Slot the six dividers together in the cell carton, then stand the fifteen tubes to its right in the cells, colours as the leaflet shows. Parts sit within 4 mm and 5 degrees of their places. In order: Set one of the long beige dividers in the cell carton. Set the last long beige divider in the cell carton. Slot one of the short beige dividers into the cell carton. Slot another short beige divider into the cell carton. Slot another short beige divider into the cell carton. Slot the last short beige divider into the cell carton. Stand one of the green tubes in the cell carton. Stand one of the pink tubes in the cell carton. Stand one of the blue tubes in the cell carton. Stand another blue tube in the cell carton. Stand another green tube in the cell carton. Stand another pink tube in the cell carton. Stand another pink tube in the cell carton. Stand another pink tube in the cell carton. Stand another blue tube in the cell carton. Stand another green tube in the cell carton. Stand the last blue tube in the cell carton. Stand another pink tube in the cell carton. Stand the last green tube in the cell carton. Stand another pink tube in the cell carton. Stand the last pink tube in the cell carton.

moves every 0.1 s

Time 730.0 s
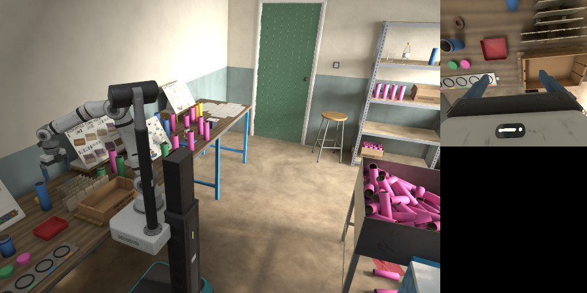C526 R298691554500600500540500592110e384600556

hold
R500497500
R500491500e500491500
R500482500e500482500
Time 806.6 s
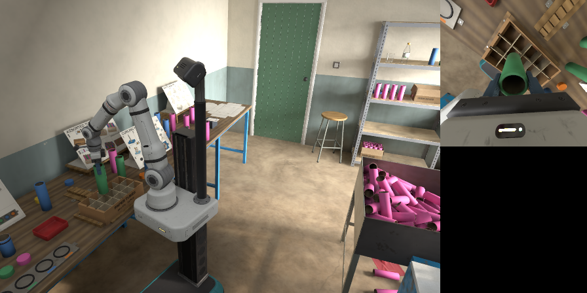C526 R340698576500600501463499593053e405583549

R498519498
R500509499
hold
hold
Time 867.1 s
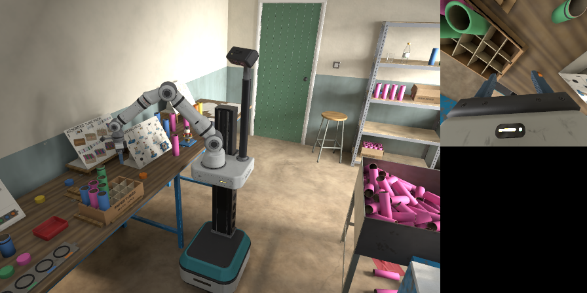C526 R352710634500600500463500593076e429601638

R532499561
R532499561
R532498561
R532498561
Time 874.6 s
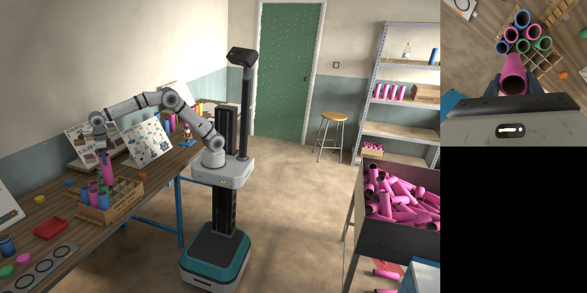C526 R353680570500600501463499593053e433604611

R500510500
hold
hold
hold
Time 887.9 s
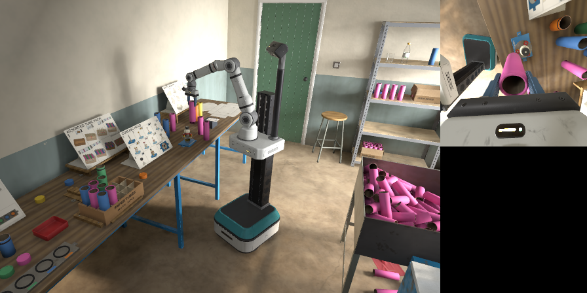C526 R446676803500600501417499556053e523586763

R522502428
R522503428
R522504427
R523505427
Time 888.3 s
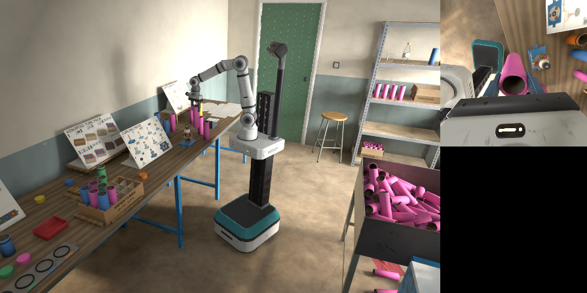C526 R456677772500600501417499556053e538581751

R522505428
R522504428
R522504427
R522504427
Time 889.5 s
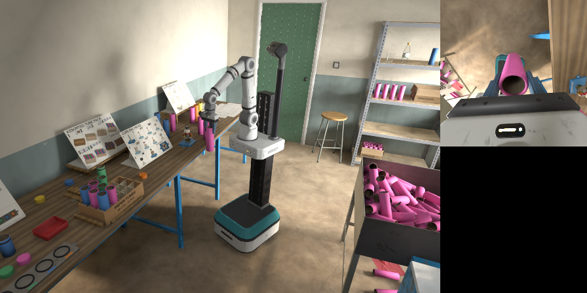C526 R487684680500600501417499556053e544580736

R522505425
R523505425
R523506425
R522506426499500500500
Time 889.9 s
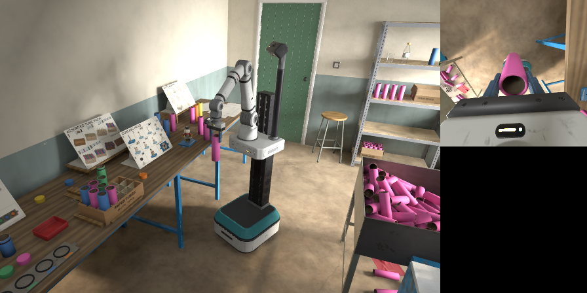C526 R497686649500600501417499556053e539585719

R522505426
R523505425
R523506425
R523507425
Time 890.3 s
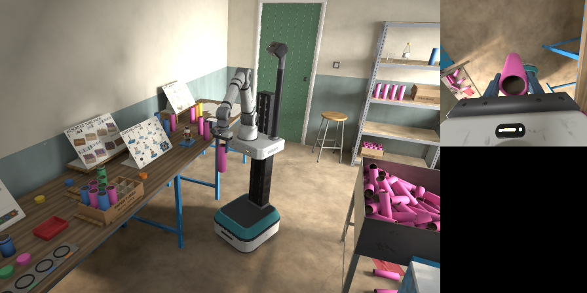C526 R507688619500600501417499556053e537594698

R523506425
R523506427
R520509434
R517511445
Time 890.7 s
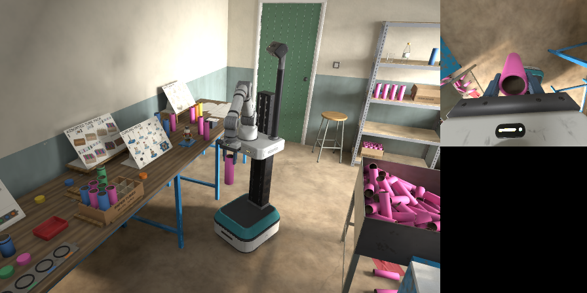C526 R516690592500600501417499556053e538611676

R511513462
R506513479
R502508491
hold
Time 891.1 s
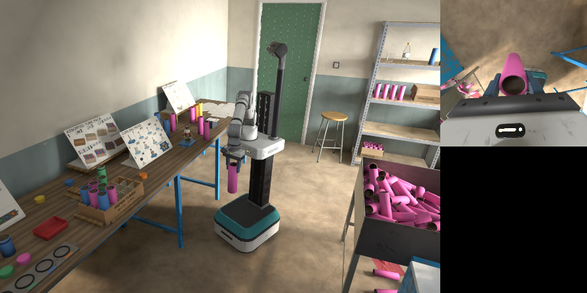C526 R520695578500600501417499556053e539621667

hold
hold
B502500498
B506500493
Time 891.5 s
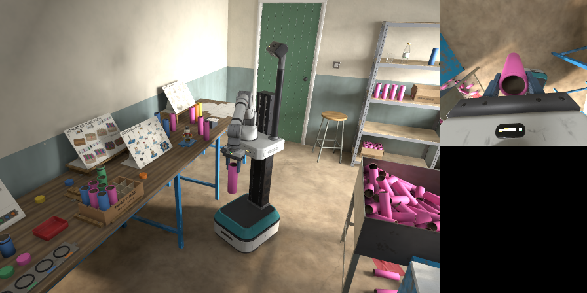C526 R520695578500600500417500556053e539621667

B511500485
B518499474
R498500500 B524499464
B529498455
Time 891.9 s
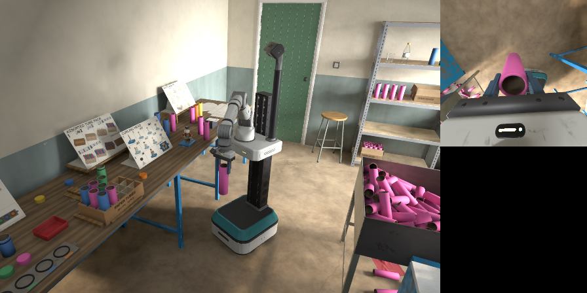C526 R505695574500600500420500560053e530621663

R499500500 B533497447
R499500500 B538496439
B542494434
B544493430
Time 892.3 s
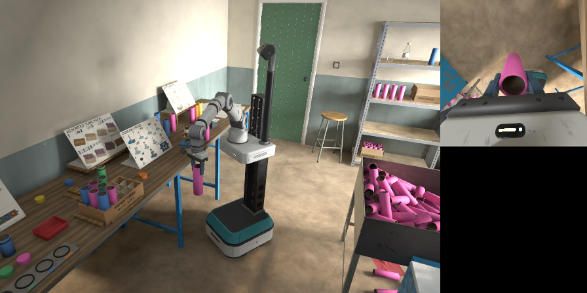C526 R473695573500600500427500569053e506621658

R499500501 B545492429
B546489434
B546487441
B545486446
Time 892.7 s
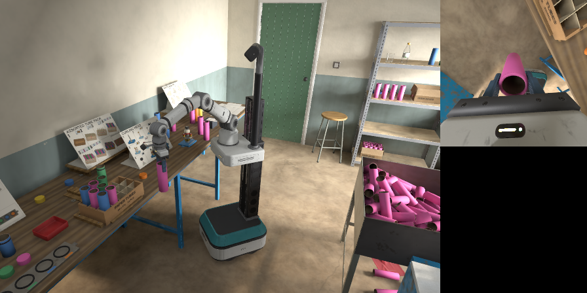C526 R418695581500600500444500583053e473621656

R502499499 B544483453
B541482460
B537480463
B533479467
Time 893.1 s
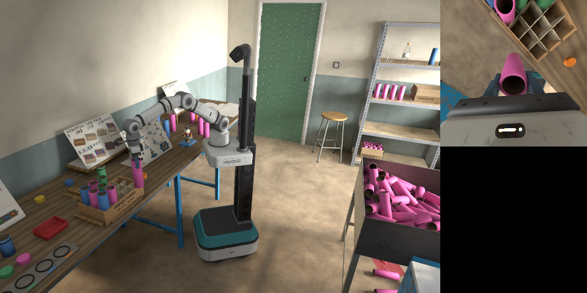C526 R383695590500600500456500590053e447621658

B528477473
R501500501 B522476480
B516475489
B509473500
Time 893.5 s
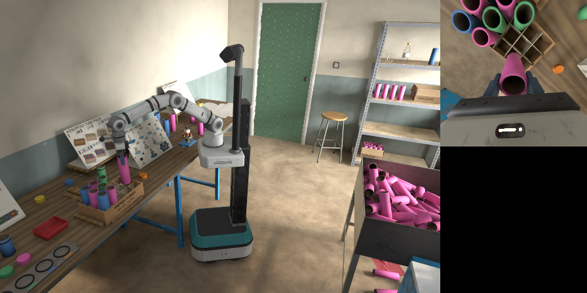C526 R364695598500600500463500593053e431621661

R501499499
hold
hold
hold
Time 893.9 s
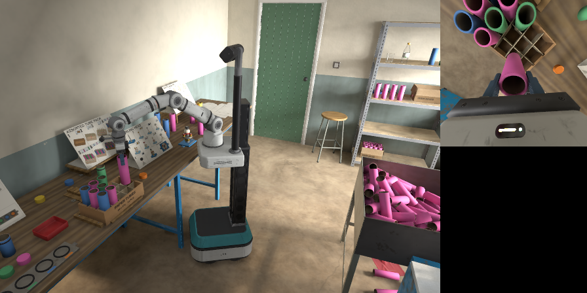C526 R365695597500600500463500593053e430621660

hold
hold
hold
hold
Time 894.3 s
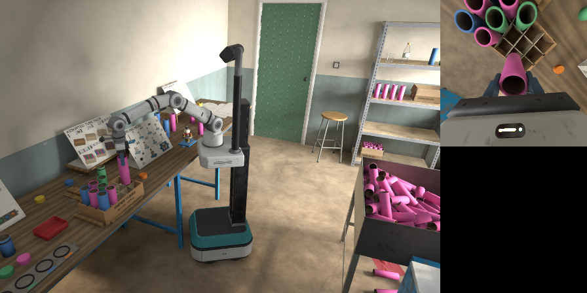C526 R365695597500600500463500593053e430621660

R500507502 B500500500
R501516503500499500500
R500524503
R501526502500499500500
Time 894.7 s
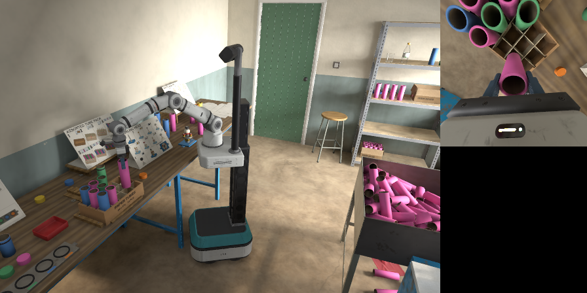C526 R365703597500600500461500592053e429622660

R501523501
R499517502
R499513501
R500510501
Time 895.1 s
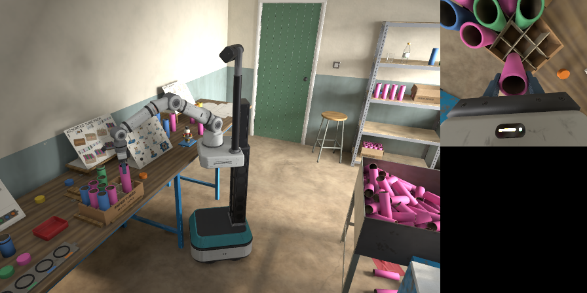C526 R365710598500600500461500592053e429624659

R501506500
hold
hold
hold
R500507500
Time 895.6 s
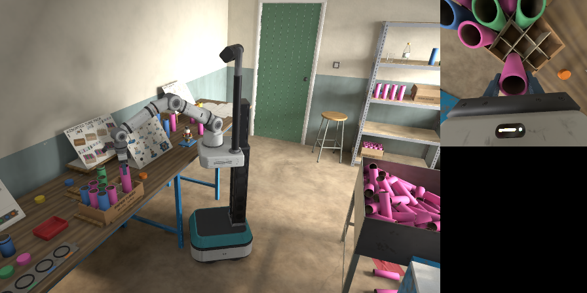C526 R365711598500600500461500592053e429624659

R500517500
R500530500
R500536500
R500532501
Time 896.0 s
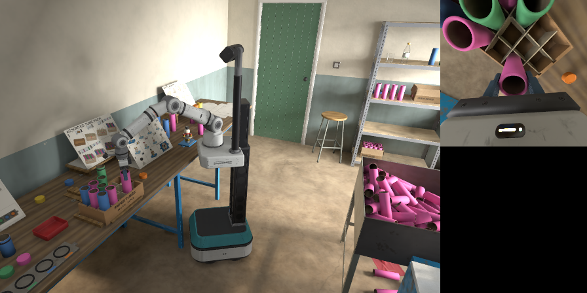C526 R365722598500600501461500592053e427629657

R500522500
R500512500
R500505500500500500513
R500501500
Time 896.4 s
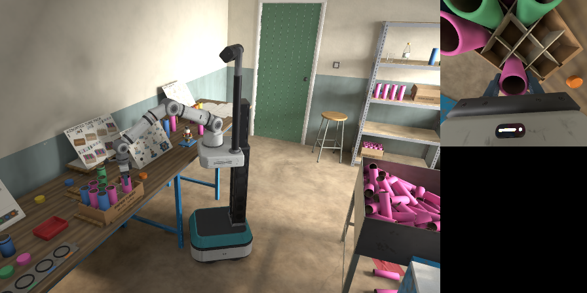C526 R365729598500600501461500592053e425632656

hold
hold
hold
hold
R501498501
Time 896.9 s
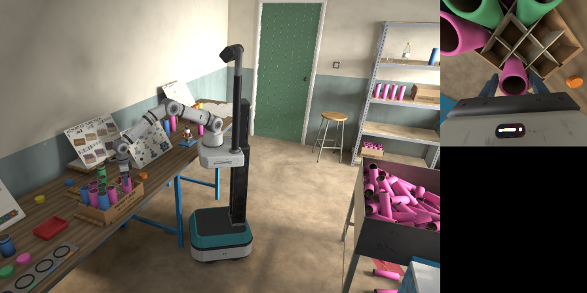C526 R365729598500600501461500592066e425632656

R501489500
R500477501499500500510
R500463504
R501456512500500500500
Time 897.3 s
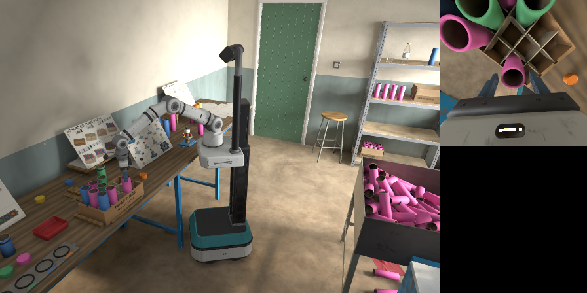C526 R365723598500600500461500592068e427627658

R502461529
R503473547
R504481565
R505483575
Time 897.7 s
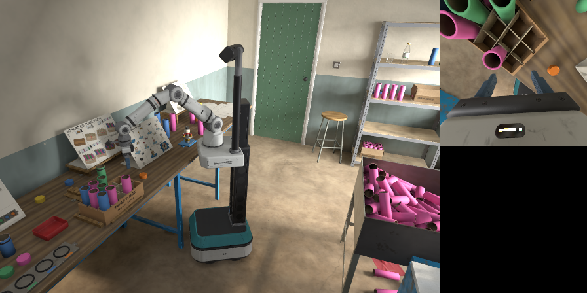C526 R366707617500600500461500592076e432611671

R506483579
R506484580
R506485580
R506484579
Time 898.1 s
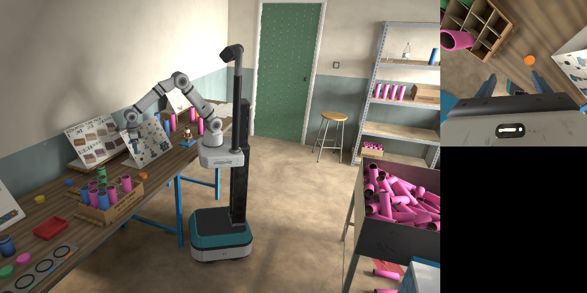C526 R368701651500600499461501592076e439597690

R506484579
R505484580501501500500
R505484580
R505484580
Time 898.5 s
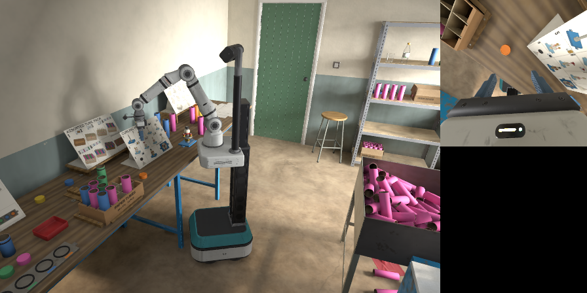C526 R370694685500600499462501592076e448589706

R505486580
R505488580
R505493581
R505496582
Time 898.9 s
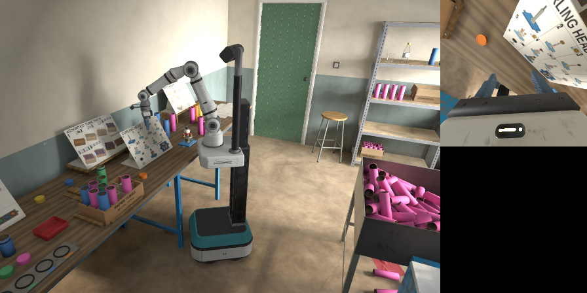C526 R372689719500600499462501592076e453586718

R505499582
R505500582
R505501582
R505500582
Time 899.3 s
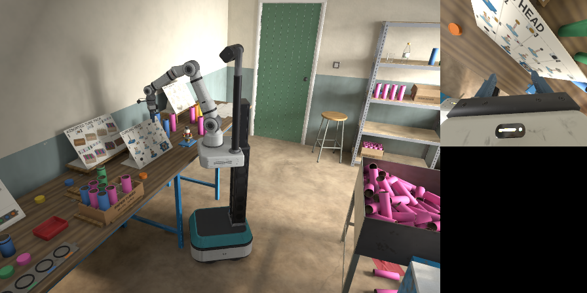C526 R374689754500600499462501592076e452587729

R504500582501501500500
R505500583
R505501583
R505501583
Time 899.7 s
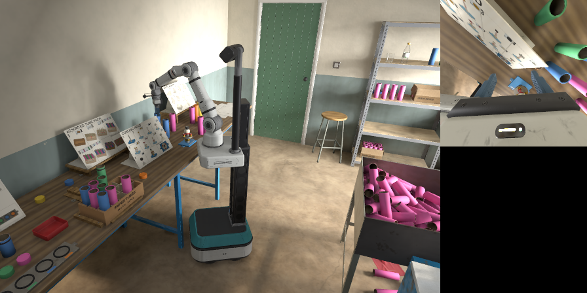C526 R376689788500600499463501593076e447592744

R505504581
R505511578
R504525573
R504538568
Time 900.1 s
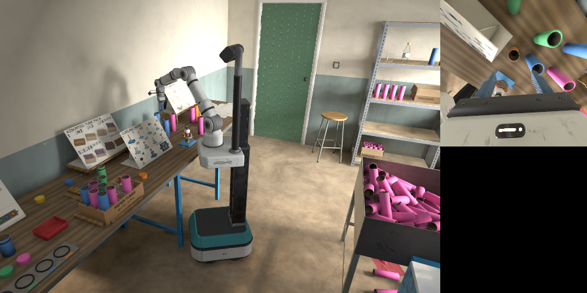C526 R378692818500600499463501593076e441603762

R504545557
R503544545
R501534528
R500524514
